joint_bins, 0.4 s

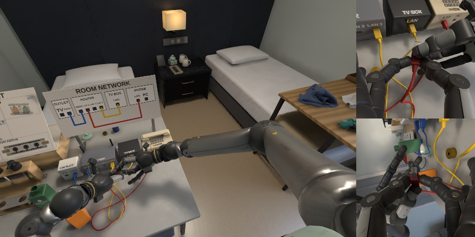R joints 63 29 -106 77 4 29 -119, 563 76 904, 10 95 -29, -5 -28 -96, 10, tips 0 -16 145, 23 80 144, 0 12 147, -23 81 144. L joints -1 15 -6 114 -50 -46 142, 550 97 905, 62 -46 -63, -40 -88 25, 8, tips 0 13 144, 23 -89 140, 0 -12 146, -23 -86 141. Torso joints 807. Base. Camera 133 -27 1540, 70 -24 -68, -33 -95 0

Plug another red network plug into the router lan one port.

128 128 128 128 128 128 128 28 128 125 129 128 128 128 128 131 129 128 128 128 128 128 128 128 128 128 128 0 128 128 128 128 130 129 128 128 128 128 131 129 128 128 128 128
